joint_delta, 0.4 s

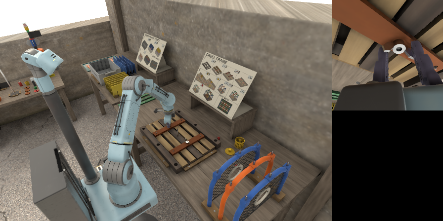R joints -44 44 -18 97 7 49 43, 518 288 62, -1 0 -100, -64 -77 0, 34. Torso joints 497. Base. Camera -10 -622 950, 39 70 -60, 84 -54 -8

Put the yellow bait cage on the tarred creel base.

R506495512500485500466507
